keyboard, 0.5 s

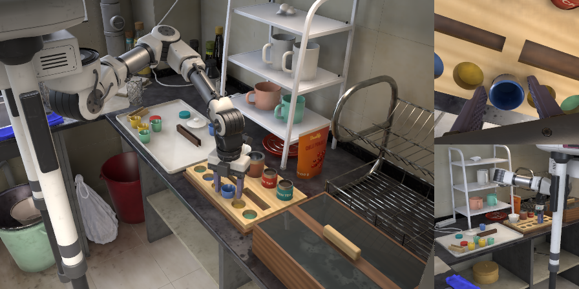R 27 740 981, 0 100 0, 90 0 -44, 57. Base. Camera 784, 0 51 86, 100 1 0

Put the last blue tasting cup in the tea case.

> a1 r21 w5
